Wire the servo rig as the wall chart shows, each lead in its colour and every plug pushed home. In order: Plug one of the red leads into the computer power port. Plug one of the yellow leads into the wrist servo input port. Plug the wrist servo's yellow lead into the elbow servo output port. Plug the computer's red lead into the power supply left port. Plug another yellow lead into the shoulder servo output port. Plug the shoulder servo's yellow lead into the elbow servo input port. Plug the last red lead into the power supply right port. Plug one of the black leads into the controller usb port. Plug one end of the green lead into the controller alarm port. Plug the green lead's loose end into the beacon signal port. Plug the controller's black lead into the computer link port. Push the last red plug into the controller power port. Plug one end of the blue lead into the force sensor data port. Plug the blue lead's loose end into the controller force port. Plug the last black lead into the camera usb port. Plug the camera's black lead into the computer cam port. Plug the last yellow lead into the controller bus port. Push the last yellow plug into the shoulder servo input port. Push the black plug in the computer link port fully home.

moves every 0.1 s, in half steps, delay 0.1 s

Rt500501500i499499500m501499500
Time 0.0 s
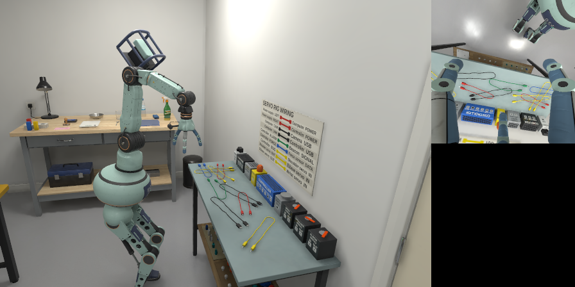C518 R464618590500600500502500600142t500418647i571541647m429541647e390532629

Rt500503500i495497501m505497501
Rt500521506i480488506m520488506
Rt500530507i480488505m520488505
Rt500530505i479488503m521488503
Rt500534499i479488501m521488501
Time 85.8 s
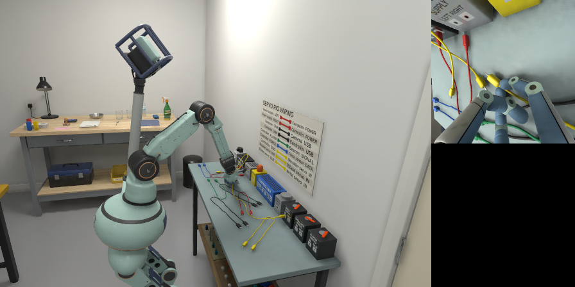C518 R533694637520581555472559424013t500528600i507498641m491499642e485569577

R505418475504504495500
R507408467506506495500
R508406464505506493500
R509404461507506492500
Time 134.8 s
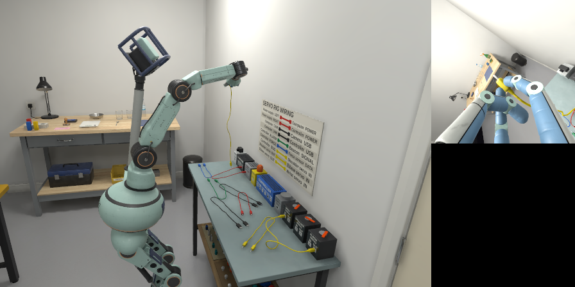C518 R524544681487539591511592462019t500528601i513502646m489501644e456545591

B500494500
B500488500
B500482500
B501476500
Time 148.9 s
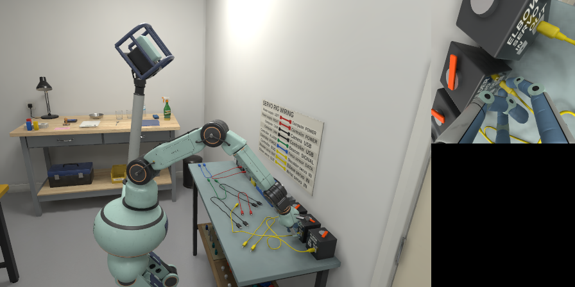C518 R596686504552584515419554476021t500528601i512508647m489506645e502577514

hold
hold
R505502502
hold
hold
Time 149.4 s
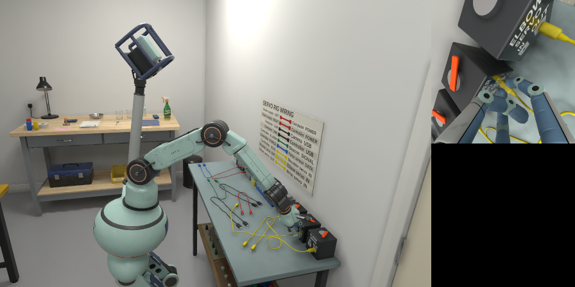C518 R597686504552584515419554476020t500528601i512507647m489505645e502577514

hold
R503502501
R500502500
R497502499
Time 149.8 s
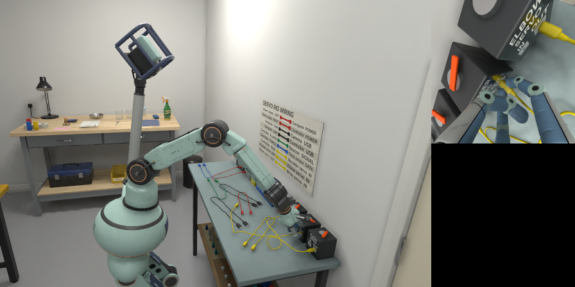C518 R597686504552584515419554476020t500528601i512507647m489504645e502577514

R497500499
R497500499
R497500499
R497500499
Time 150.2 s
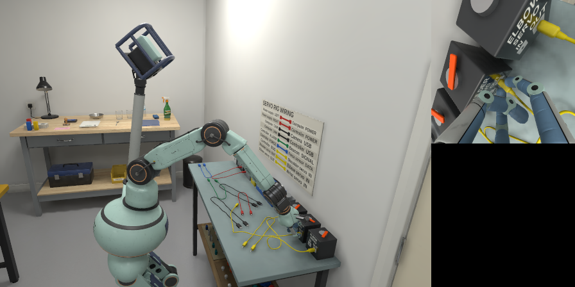C518 R596687504552584515419554476019t500528601i513504647m489502645e501576514

hold
R497498499
hold
hold
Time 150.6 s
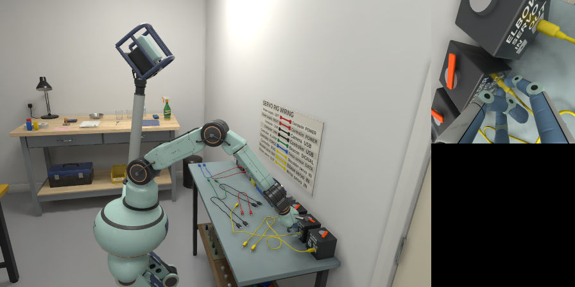C518 R596687504552584515419554476019t500528601i513503647m489501645e501576514

Rt500500499i504502500m498503499
Ri507504500m492505499
Ri509506499m492505499
Rt500500501i505504500m491505499
Ri499501501m498503502
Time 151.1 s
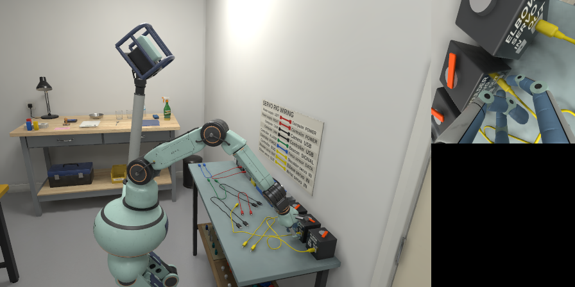C518 R596687504552584515419554476027t500528600i518507646m484505643e501576514

Rt500500502i496500501m502502503
Ri495500500m504501503
Rm504500501
hold
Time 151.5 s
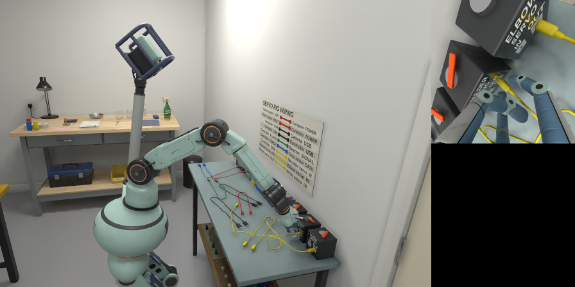C518 R596687504552584515419554476029t500528602i517508647m482508646e501576514

Rm502500500
hold
hold
R482476500500498500500
R463454503500496500500
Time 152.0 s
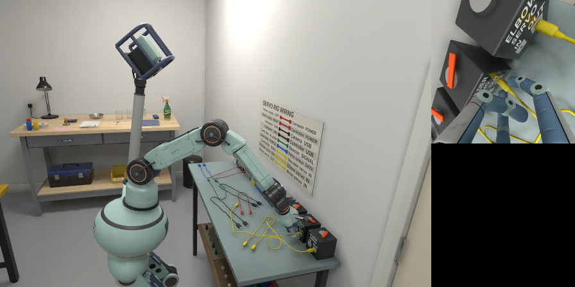C518 R595686504552584515419554476026t500528602i515508647m485508646e501576514

R443456525502488499500
R431468550503480501500
R426478566503478501500
R424486571503478501500
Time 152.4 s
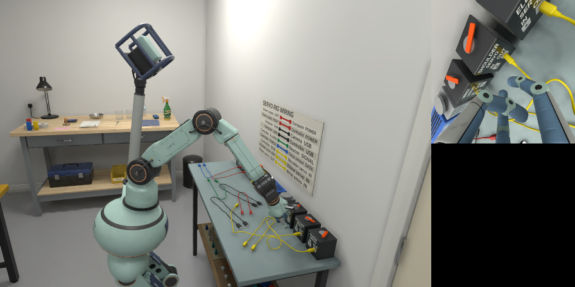C518 R582677511551583522423555468026t500528602i515508647m485508646e493565516

R424494571504476500500
R426496570504476500500
R427498572504478500500
R425500573502478499500
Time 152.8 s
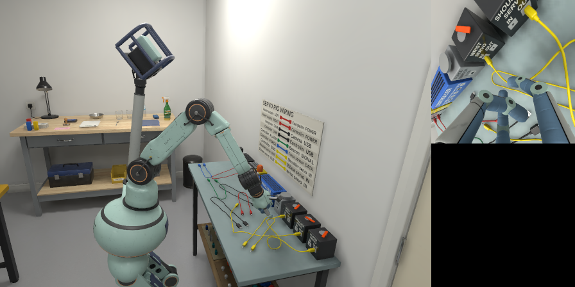C518 R566675528547582532430557457026t500528602i515508647m485508646e485556522

R425502573502476499500
R425504573504476498500
R427508572503476496500
R426514570503476496500
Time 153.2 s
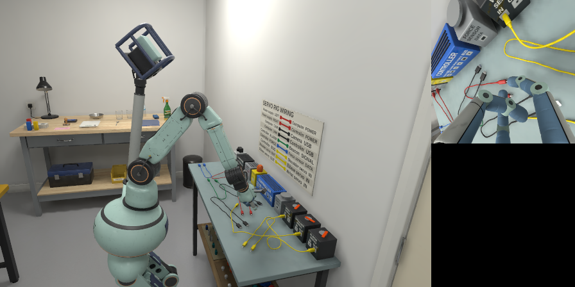C518 R549676544542581540439559447026t500528602i515508647m485508646e479551527

R430522568502476499500
R434530564502474499500
R443536555501476497500
R453538545499482498500
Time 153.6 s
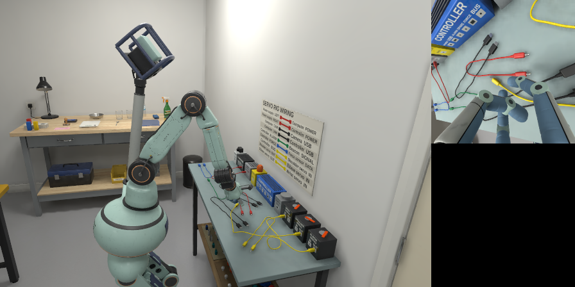C518 R534681559536580548451560437026t500528602i515508647m485508646e478550532

R466536534498486501500
R476528524500490500500
R488514511500494500500
R496504502
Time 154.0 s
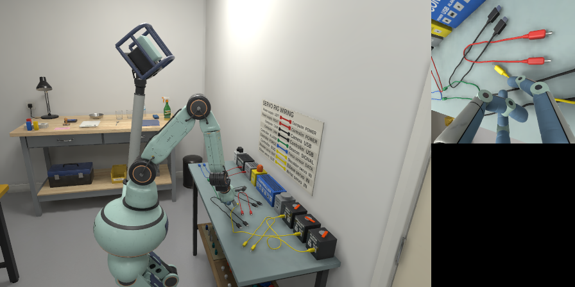C518 R527688566532580551458560432026t500528602i515508647m485508646e483554535

hold
hold
R519500515501496502500
R535502527499494503500
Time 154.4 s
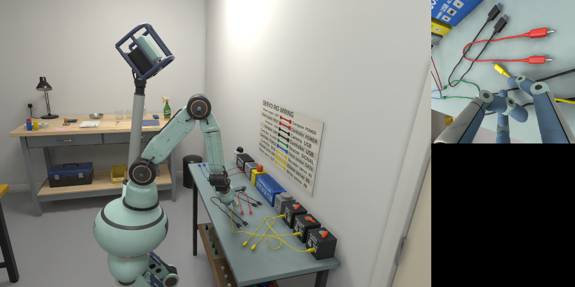C518 R527688566531580551458560431026t500528602i515508647m485508646e483554535

R528514524498496501500
R515522512
R506522503
R503516501
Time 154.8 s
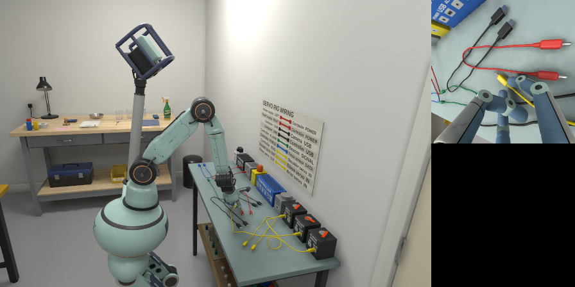C518 R532691570529581551460559430026t500528602i515508647m485508646e487557538

R500510500
hold
hold
hold
hold
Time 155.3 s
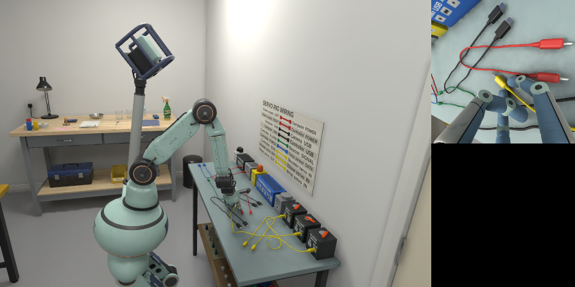C518 R533693570529581551460559430026t500528602i515508647m485508646e489559538

R500502500
R500504500
R500506500
R500506500
R500506500
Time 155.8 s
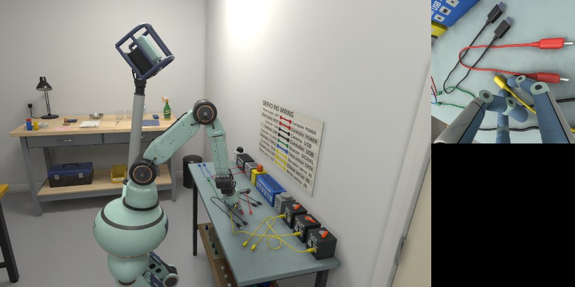C518 R533694570529581551460559430026t500528602i515508647m485508646e490560538

Ri500502500m499501500
Ri500504501m499503501
Ri500505501m499505502
R498504501i500507502m499506502
Ri500508502m498507503
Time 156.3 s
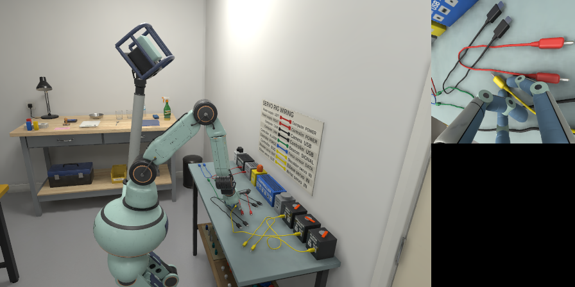C518 R533694570529581551460559430025t500528602i515508646m486508646e490560538

Ri491499501m508499501
Ri483493491m517492491
Ri485494491m515493491
Ri491498494m509497494
Ri492501497m507501497
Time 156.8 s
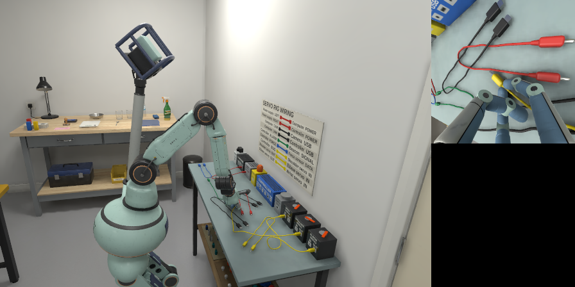C518 R532695570529581551460559430015t500528602i508503644m492503644e490560538

R500500500
Rt500500499
hold
hold
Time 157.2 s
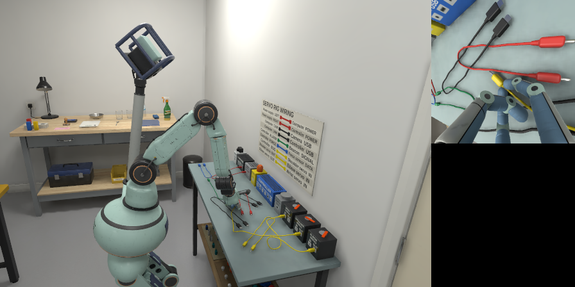C518 R532695570529581551460559430016t500528602i509504645m491504644e490561538

hold
Ri484491489m516492489
hold
Rt500500501i485493489
Ri486498491m515498491
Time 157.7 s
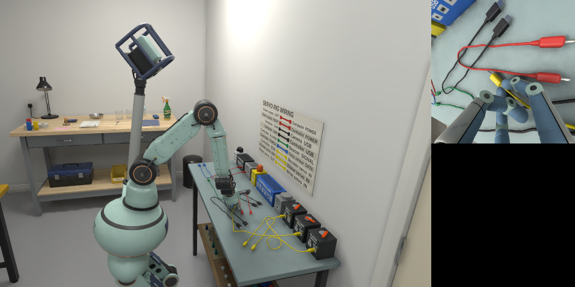C518 R532695570529581551460559430014t500528601i508500643m492500643e490561538

Ri486500492m515500492
Ri486500493
Rt500500498
hold
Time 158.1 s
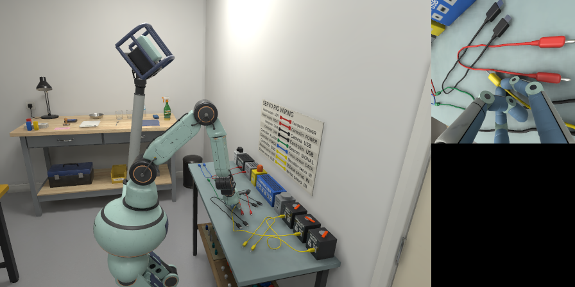C518 R532695570529581551460559430014t500528602i508499642m492499643e490561538

hold
R503470496
R506436490501504497500
R510416484503506492500
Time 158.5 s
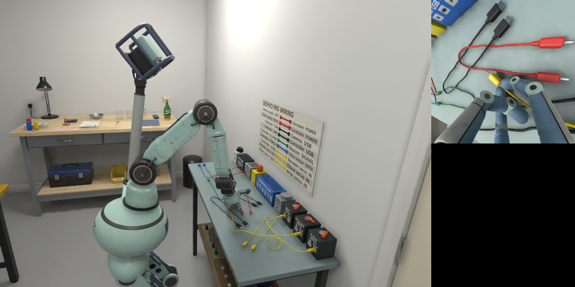C518 R533692570529581551460559430014t500528600i508500643m492499643e488559538

R514406479503508489500
R516402474502510490500
R516402474501512488500
R516404471502512487500
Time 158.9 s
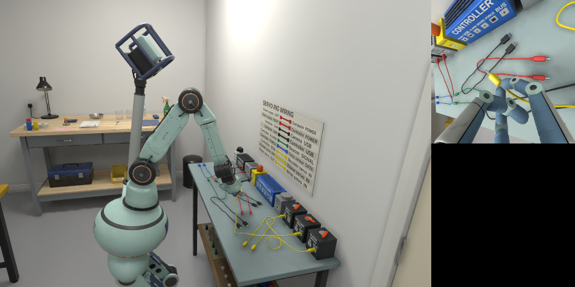C518 R536672566538578550460563433014t500528600i508500643m492499643e472546535

R520410465502512487500
R529416451501516488500
R534426439500520491500
R537442429497522495500
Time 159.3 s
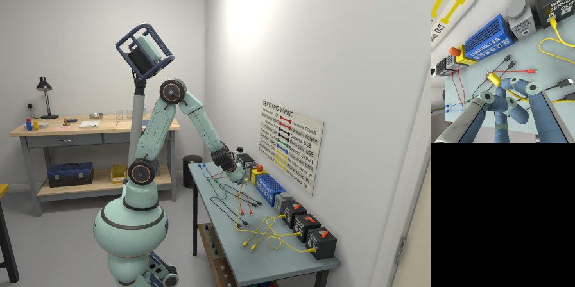C518 R541652557550573546459567438014t500528600i508500643m492499643e455538532

R542458421498522496500
R544474416499524498500
R546486411498524501500
R548496410497524504500
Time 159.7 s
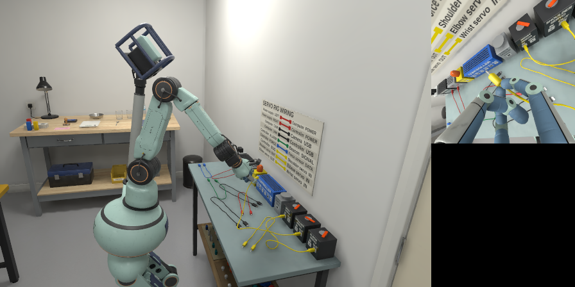C518 R550642539559572536451568446014t500528600i508500643m492499643e451536530

R548504410498524505500
R548512411498522505500
R549522416499520507500
R551534417499520507500
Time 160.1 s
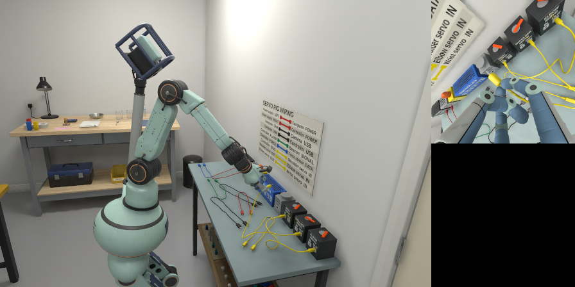C518 R560642519562574525440566454013t500528600i508500643m492500643e459539526

R552542423500520509500
R551554430503518510500
R551564437503514510500
R550572444500512509500
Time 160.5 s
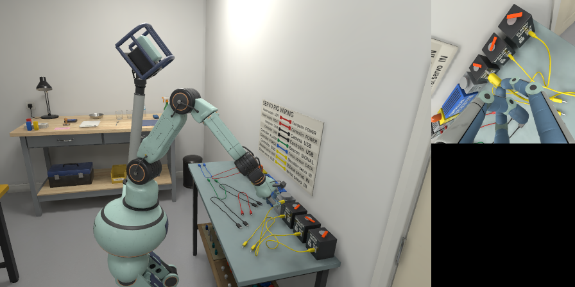C518 R571652501559578518430561464014t500528600i508500643m492500643e473547518

R547576453500512509500
R546578458502512508500
R544576459502510508500
R536570465501510506500
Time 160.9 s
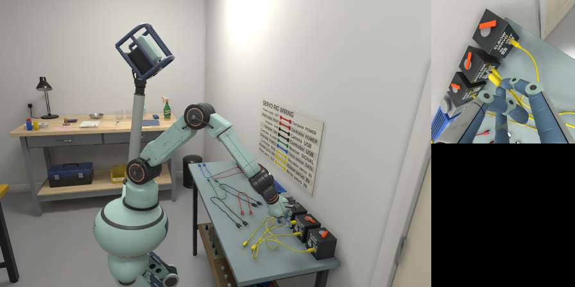C518 R582668490555583514422556472014t500528600i508500643m492500643e488560510

R527562474499508507500
R516550487498506505500
R507538496500506504500
R502520499
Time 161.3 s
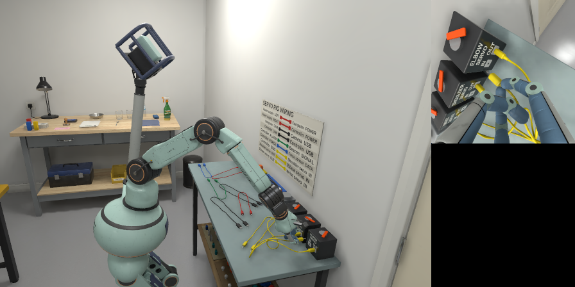C518 R588682484550586512418552477014t500528600i508500643m492500643e496572506

R500506500
hold
hold
R511514503504498498500
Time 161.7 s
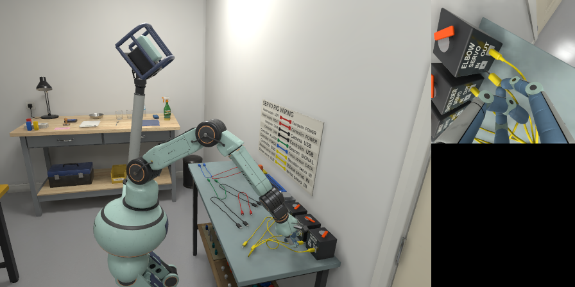C518 R588685483550586511417551479014t500528600i508500643m492500643e498574505

R522526507505496497500
R523522506505498497500
R519508506
R516500505
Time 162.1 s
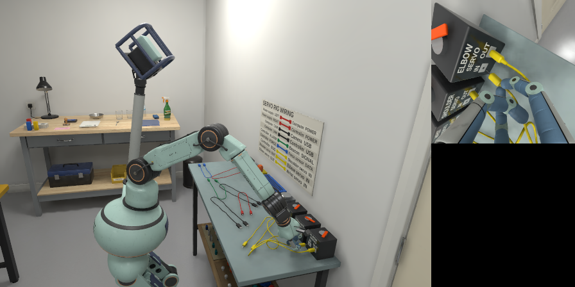C518 R591688484551585514418553479013t500528600i508500643m492500643e500578504

R513500504
R508500503
hold
R503500501
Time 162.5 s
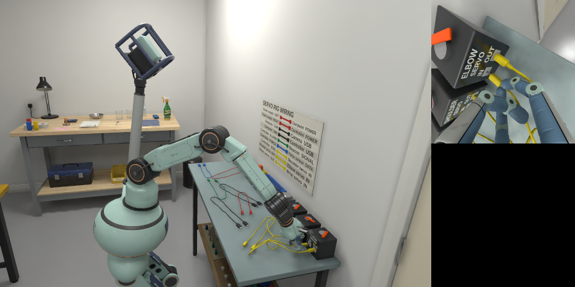C518 R594689485551585515418553479014t500528600i508501643m492501643e501580504

hold
R504500500
R509500500
R512498501
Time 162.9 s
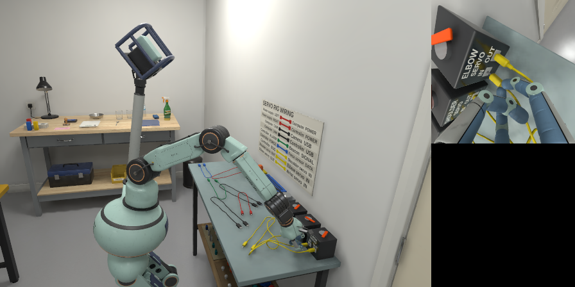C518 R594689485551585515418553479014t500528600i508501643m492501643e501580504

R511494503
R509494504
R509496504
R510502506
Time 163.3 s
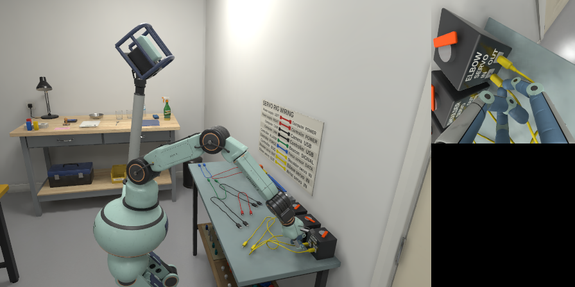C518 R595688486551585515418553479014t500528600i508503644m492503643e502581505

R512504505
R513504500
R515502499t500500502
R515498499
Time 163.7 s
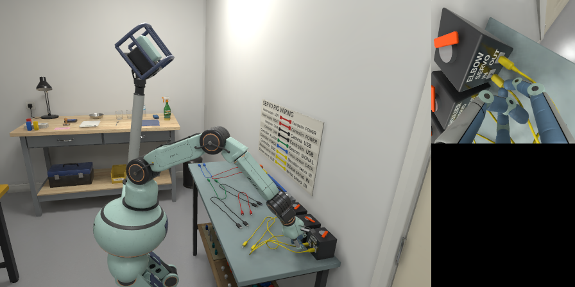C518 R596688486551585515418553479016t500528600i508505644m492505644e502581505

R513498502m515492490
R512498505i487492491
R510500506t500500498
R511504508
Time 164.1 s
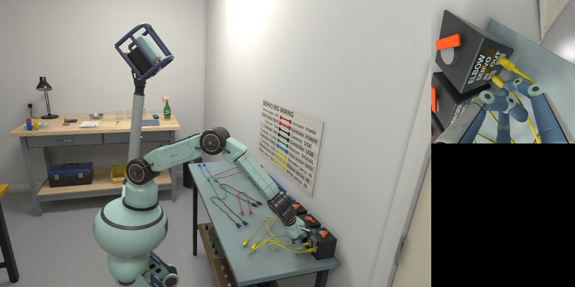C518 R596688486550585515418553479017t500528602i508507644m492507644e502582505

R513504504
R514504502
R513504500
R513502500
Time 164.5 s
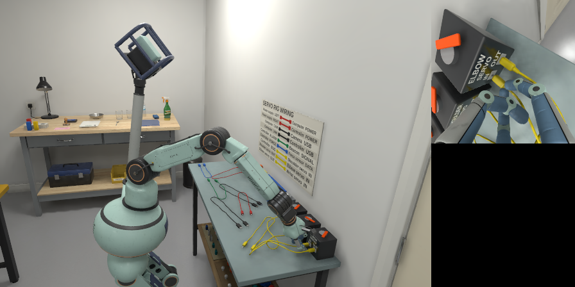C518 R597688486550585515418553479017t500528600i508507644m492507644e502582505

R514498502
R513498504
R513500507
R507504505
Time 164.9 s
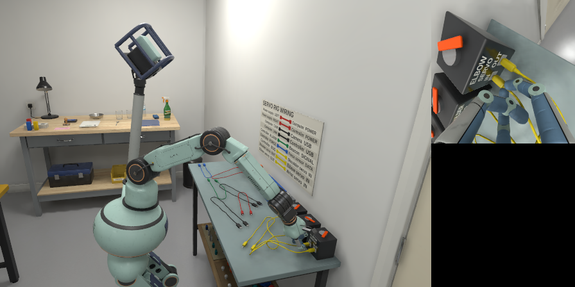C518 R597687486551585515418553479016t500528600i508506644m492506643e502582505

R511506503
R513506502
R513504500
R513502500
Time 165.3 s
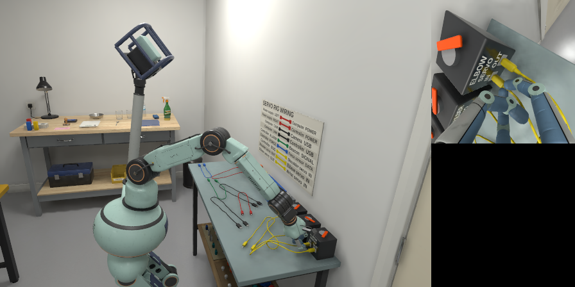C518 R597688486551585515418553479016t500528600i509506644m492505643e503582505

R514502502
R513502504
Rt500500502
hold
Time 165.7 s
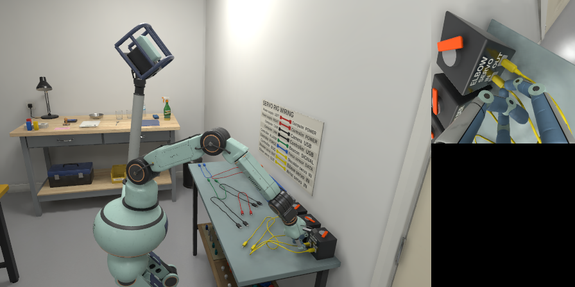C518 R598688486550585515418553479017t500528600i509506644m492506643e503582505

hold
R510504502
R505504502t500500498
R500504500
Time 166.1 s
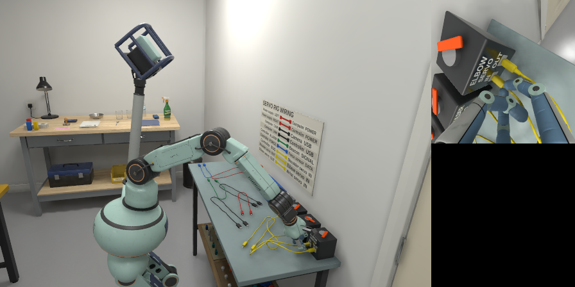C518 R597688486551585515418553479016t500528602i509506644m492506643e503582505

R497504499
R497502499
R496500497
R495500498
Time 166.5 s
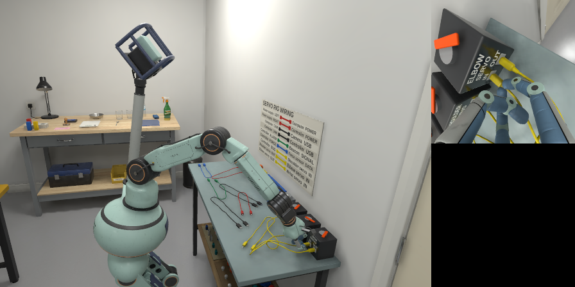C518 R596688486551585515418553479014t500528600i509502643m492502642e502582505

hold
R497500499
hold
hold
